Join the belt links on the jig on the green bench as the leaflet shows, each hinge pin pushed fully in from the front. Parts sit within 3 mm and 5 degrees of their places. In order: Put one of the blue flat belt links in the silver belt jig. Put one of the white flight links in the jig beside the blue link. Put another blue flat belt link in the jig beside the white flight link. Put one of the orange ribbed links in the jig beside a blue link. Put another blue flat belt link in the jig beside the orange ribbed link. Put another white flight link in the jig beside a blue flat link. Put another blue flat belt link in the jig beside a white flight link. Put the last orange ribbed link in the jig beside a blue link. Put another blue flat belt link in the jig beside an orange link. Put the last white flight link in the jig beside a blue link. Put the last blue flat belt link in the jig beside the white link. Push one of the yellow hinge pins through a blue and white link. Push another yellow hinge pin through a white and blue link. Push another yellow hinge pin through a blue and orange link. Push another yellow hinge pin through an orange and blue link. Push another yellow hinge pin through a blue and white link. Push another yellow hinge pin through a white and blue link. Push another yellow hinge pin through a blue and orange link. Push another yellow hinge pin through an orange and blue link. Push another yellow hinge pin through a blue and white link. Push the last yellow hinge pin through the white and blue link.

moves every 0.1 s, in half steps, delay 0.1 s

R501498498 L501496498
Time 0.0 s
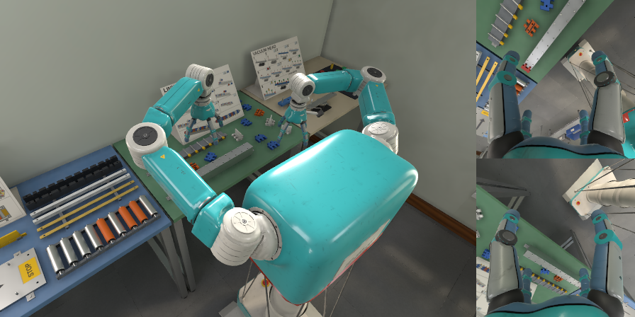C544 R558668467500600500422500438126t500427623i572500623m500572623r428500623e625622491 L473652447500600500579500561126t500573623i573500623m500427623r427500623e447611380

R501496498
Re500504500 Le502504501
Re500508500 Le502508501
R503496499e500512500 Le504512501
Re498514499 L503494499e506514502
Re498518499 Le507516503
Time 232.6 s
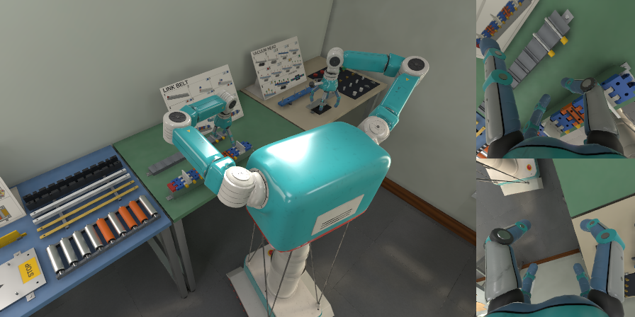C544 R603670529500600500543500590096t500445623i555500623m500554623r445500623e669617503 L481704510486598515574500567028t500520623i593500611m500479624r404500609e450642439

L474562552
L491566533
L501552516
L505532505
L504514501
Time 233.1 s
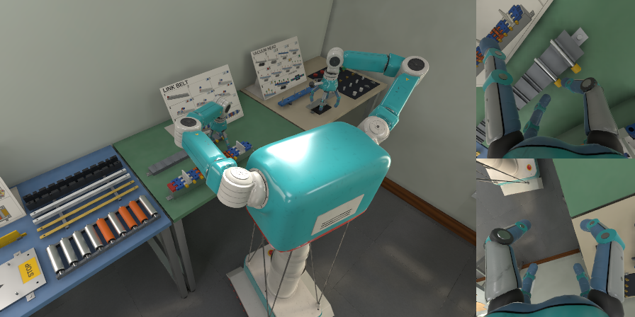C544 R603670530500600499543500590096t500445623i555500623m500554623r445500623e669617503 L477719521487598515575500566028t500520623i593500611m500479624r404500609e457653445

hold
hold
L500498498
L501504496
L503512495
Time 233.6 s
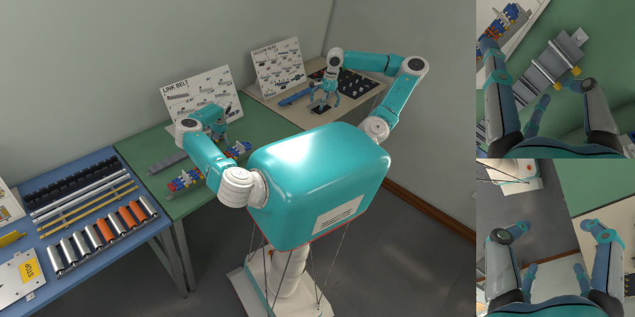C544 R603670530500600499543500590096t500445623i555500623m500554623r445500623e669617503 L477721521486598516575500566028t500520623i593500611m500479624r404500609e458654446

L503520495
L503520497t500496500m500505500
L500512500t500495500m500506500
L500502502t500495500m500506500
Lt500495500m500506499
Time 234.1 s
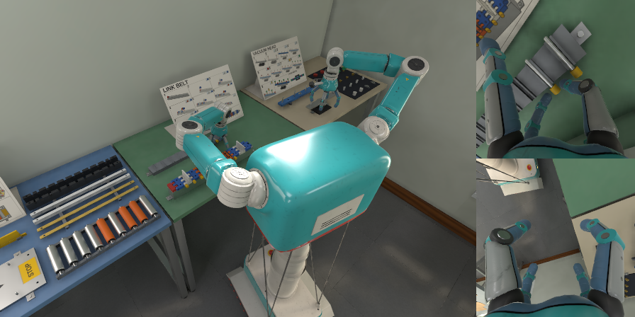C544 R603670530500600499543500590096t500445623i555500623m500554623r445500623e669617503 L477725520486598516575500567020t500517623i593500611m500483624r404500609e458657446

Lt500495500m500506499
Lt500495500m500506500
Lt500495500m500505500
Lt500497499i503500497m500504498
Lt500493495i501500499m500512492r503500503
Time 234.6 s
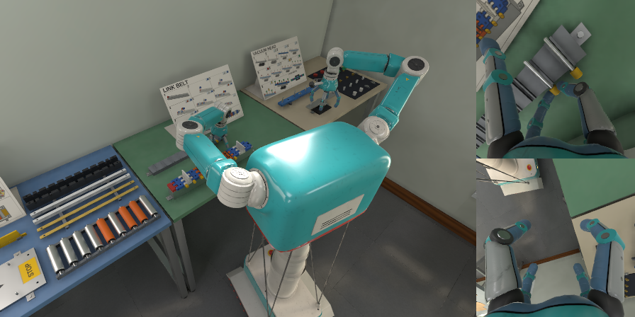C544 R603670530500600499543500590096t500445623i555500623m500554623r445500623e669617503 L477725521487598516575500566010t500511624i593500611m500488624r404500609e458657446

Lt500488492i498500501m500519487r505500504
Lt500487492i496500503r505500504
Lt500486492i496500503m500518489r505500504
Li497500502r505500504
L500496498r506500504
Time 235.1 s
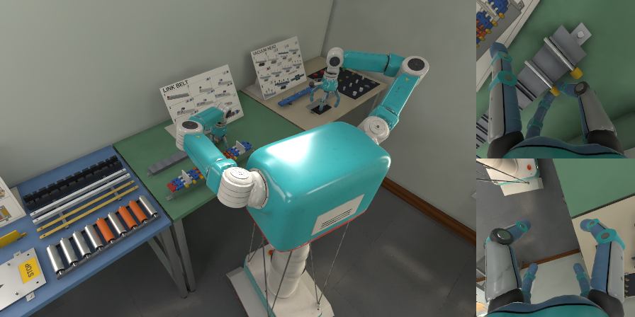C544 R603670530500600499543500590096t500445623i555500623m500554623r445500623e669617503 L477725521486598516575500566008t500511623i586500617m500490622r410500613e458657446

L500482498r506500504
L502464498i501500499r506500504
L505438495r506500503
L508416490
L516404481
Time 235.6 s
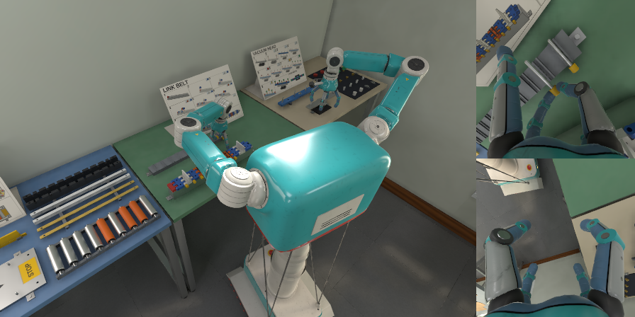C544 R603670530500600499543500590096t500445623i555500623m500554623r445500623e669617503 L478716520486598516575500566008t500511623i581500620m500490622r419500619e457653445

L527406471r504500502
L537418461
L546436451
L554462440
L564484432
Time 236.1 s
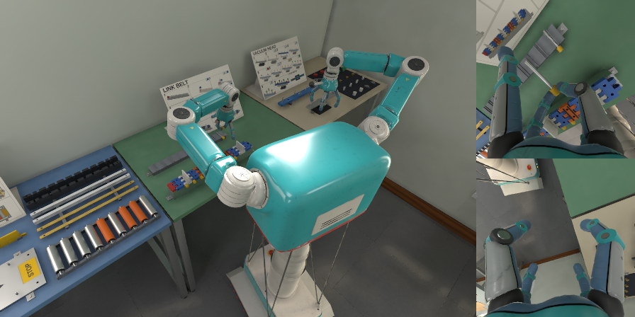C544 R603670530500600499543500590096t500445623i555500623m500554623r445500623e669617503 L487696510486598516575500566007t500511623i581500620m500490622r423500621e453640442

L569494427e499480496
L572498423
L572498422500500500500
L570500423
L566514430
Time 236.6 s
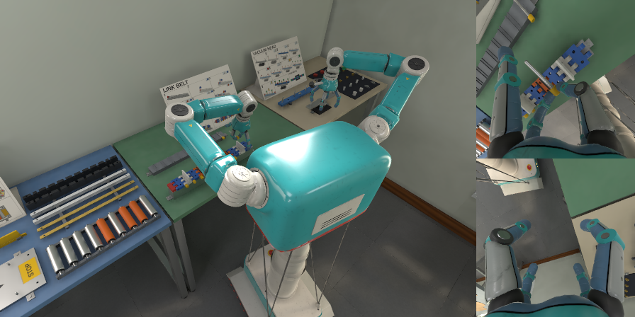C544 R603670529500600499543500590096t500445623i555500623m500554623r445500623e669616503 L505695491486598516575500566007t500511623i581500620m500490622r424500622e453635440

L558532439
L546558449
L537576461500500500500
L524574474
L513562486
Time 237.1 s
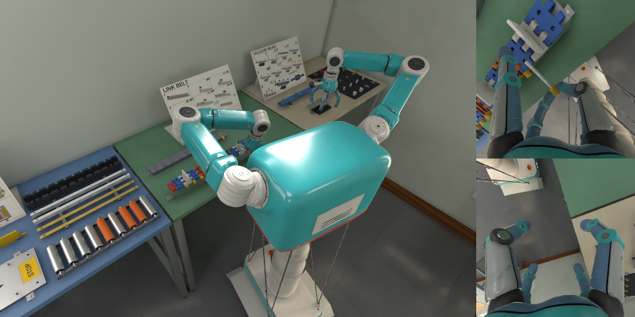C544 R603670529500600499543500590096t500445623i555500623m500554623r445500623e669616503 L518709477486598516575500566007t500511623i581500620m500490622r424500622e457641445

L505540495
L500520498
L500506498
L500500498
hold
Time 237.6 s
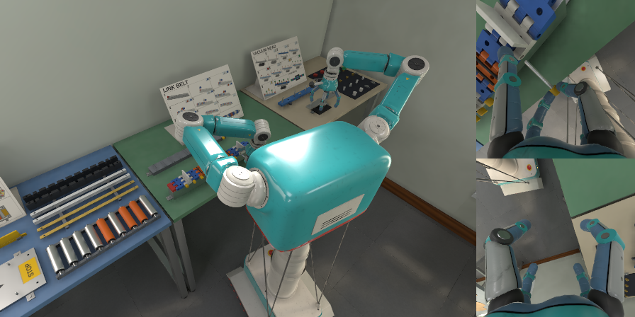C544 R603670529500600499543500590096t500445623i555500623m500554623r445500623e669616503 L519717476486598516575500566007t500511623i581500620m500490622r424500622e459647447

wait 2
L498496502
L495496505
L492496509
L492498510
hold
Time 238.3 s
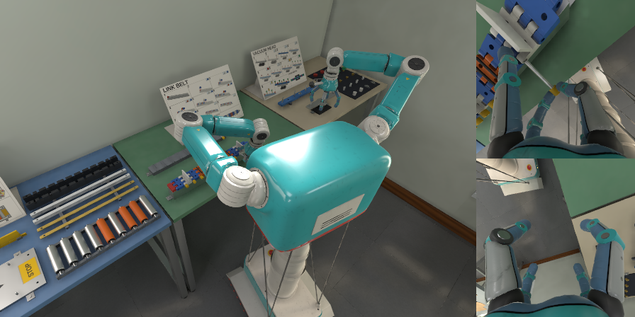C544 R603670529500600499543500590096t500445623i555500623m500554623r445500623e669616503 L517717477486598516575500566007t500511623i581500620m500490622r424500622e458647446

hold
hold
L493498505
L487498514
L481498520
L479498522
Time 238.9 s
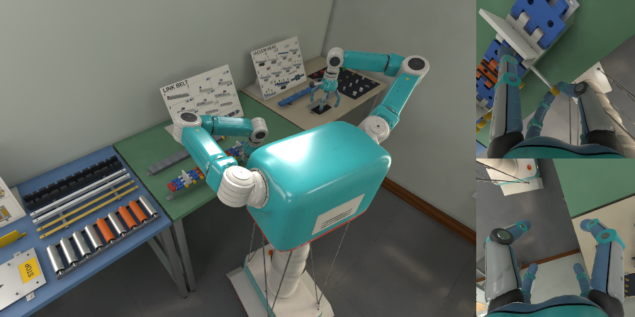C544 R603670529500600499543500590096t500445623i555500623m500554623r445500623e669616503 L516717480486598516575500566007t500511623i581500620m500490622r424500622e457647445

L478498524
L478498524
L479496522
L482496519t500490494i503500498m500513493r501500500
L489498512t500496498i501500499m500505498
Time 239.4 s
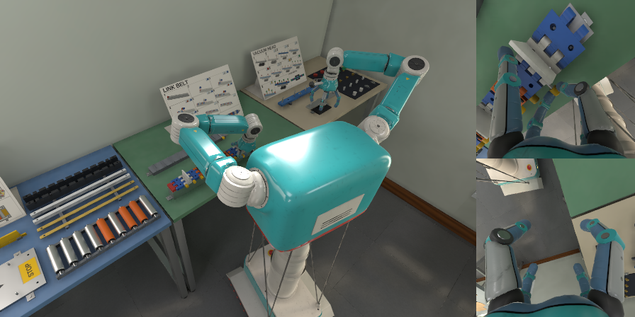C544 R603670530500600499543500590096t500445623i555500623m500554623r445500623e669616503 L510717486486598516575500566007t500511623i581500620m500490622r424500622e455647444

L495498505t500501500i501500500m500499500r499500500
Lt500502500i501500500m500498500r499500500
L500498500t500503500m500497500
Lt500504500m500496500
Lt500507500i506500496m500493500r491500495
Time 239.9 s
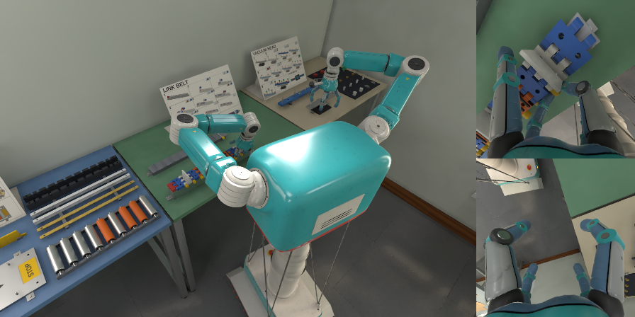C544 R603670529500600499543500590096t500445623i555500623m500554623r445500623e669616503 L508717488486598516575500566013t500513623i580500620m500488623r423500622e454647444

Li511500493r488500493
Li510500494m500495500r489500493
Li512500491r490500493
Lm500497501r491500493
Lm500497501
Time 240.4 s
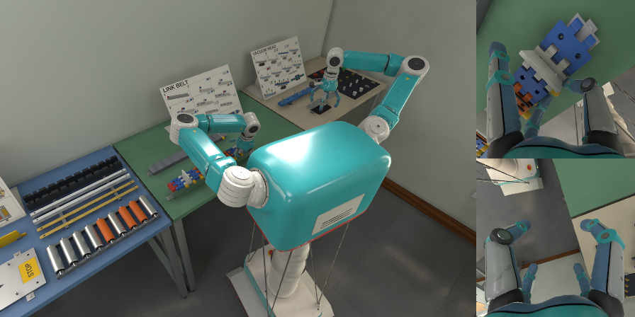C544 R603670530500600499543500590096t500445623i555500623m500554623r445500623e669616503 L508717488486598516575500566025t500520623i589500615m500482622r412500615e455647444

Li504500496m500497501r495500496
Lm500497501
Lm500497501
Lm500497501
Lm500497501
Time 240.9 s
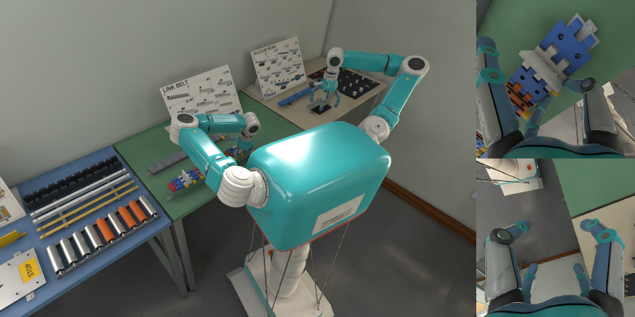C544 R603670530500600499543500590096t500445623i555500623m500554623r445500623e669616503 L508717488486598516575500566026t500520623i595500609m500481623r404500608e455647444

hold
Lm500497501
L501498496
L506496493
L508490490500500500500
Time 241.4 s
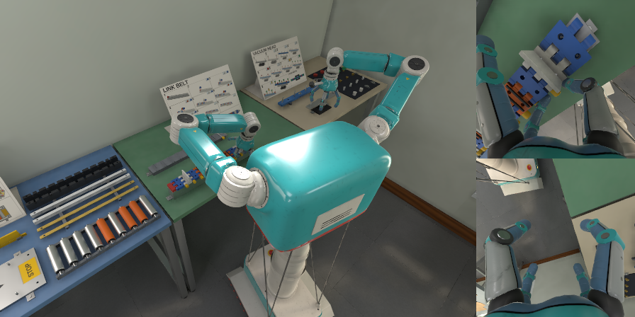C544 R603670530500600499543500590096t500445623i555500623m500554623r445500623e669616503 L508717488486598516575500566027t500520623i596500608m500480623r404500608e455647444

L506480493
L500464500m500500499
L497442505m500501499
L494430519m500502499
L485434540m500501500
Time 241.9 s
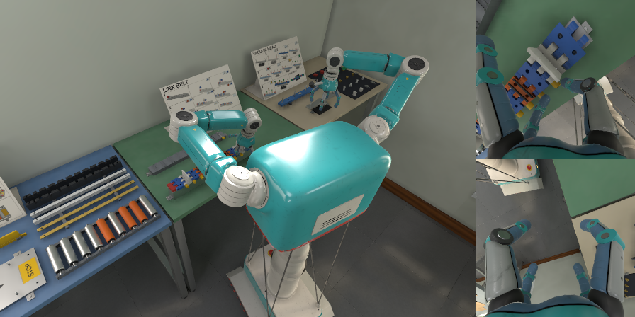C544 R603670530500600499543500590096t500445623i555500623m500554623r445500623e669616503 L509710487486598516575500566029t500520623i596500608m500478623r404500608e454643443

L472446562
L463464578
L455482586
L452496588500500500500
L450508587
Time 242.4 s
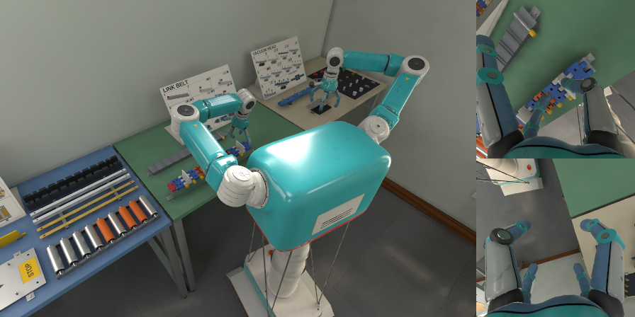C544 R603670530500600500543500590096t500445623i555500623m500554623r445500623e669616503 L501699504486598516575500566028t500520623i596500608m500479623r404500608e457638445

L451522584
L454538572
L461558557
L469570540
L479570520
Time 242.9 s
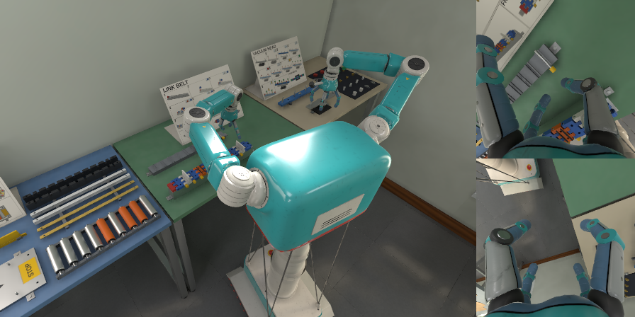C544 R603670530500600500543500590096t500445623i555500623m500554623r445500623e669616503 L488707525486598515575500567028t500520623i596500608m500479623r404500608e466647451

L487558503
L493536496
L497518497
hold
hold
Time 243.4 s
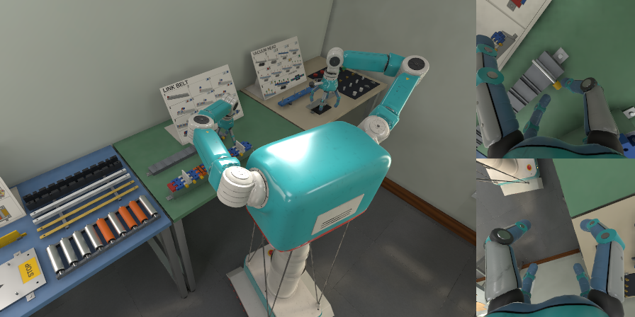C544 R603670529500600499543500590096t500445623i555500623m500554623r445500623e669616503 L485720528486598516575500566028t500520623i596500608m500479623r404500608e468654452

hold
L501504496
L503512495
L501520494
L500520498t500496500m500504500
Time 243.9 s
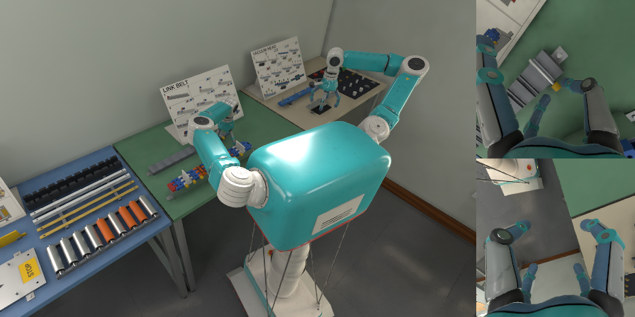C544 R603670530500600499543500590096t500445623i555500623m500554623r445500623e669616503 L485723527486598516575500566028t500520623i596500608m500479623r404500608e468655452

L500512500m500505500
L500502500t500495500m500505500
Lt500495500m500505500
Lt500495500m500505500
Lt500495500m500505500
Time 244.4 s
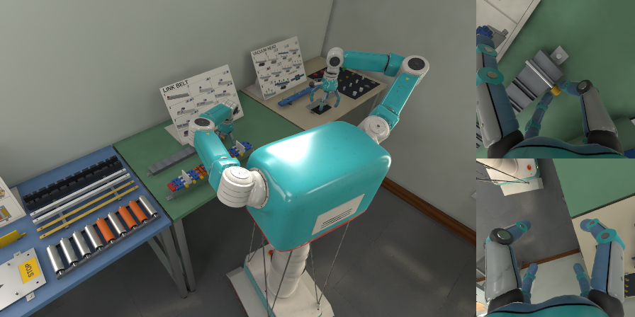C544 R603670530500600499543500590096t500445623i555500623m500554623r445500623e669616503 L485725527486598516575500566016t500514623i596500608m500485623r404500608e468657452

Lt500495500m500506500
Lt500501500m500506500
Lt500498499m500503499
Lt500493496i499500501m500510494r501500501
Lt500486493i497500503m500515490r504500503
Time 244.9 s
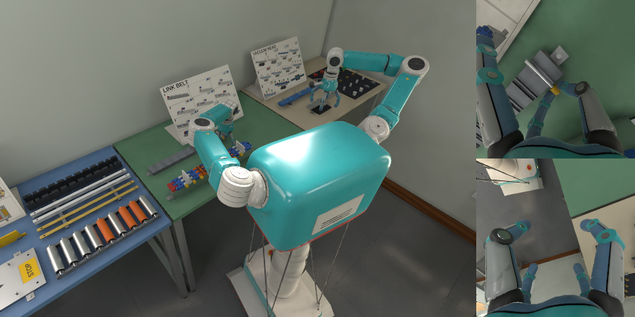C544 R603670529500600499543500590096t500445623i555500623m500554623r445500623e669616503 L485725527486598516575500566010t500513624i596500608m500489624r404500608e468657452

Lt500484491i495500504m500519487r507500505
Li495500504
L500494498i495500504r505500504
L500480498i495500504r506500504
L500460498i494500504
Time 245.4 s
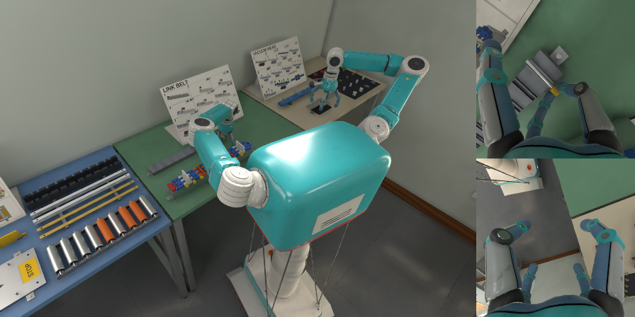C544 R603670530500600499543500590096t500445623i555500623m500554623r445500623e669616503 L485725527486598516575500566007t500511623i590500613m500490623r411500614e468657452

L503430497i494500504r506500504
L508408491i494500504r506500503
L516404485i494500503r506500503
L519414478i494500503r506500503
L528446467i494500503r505500502
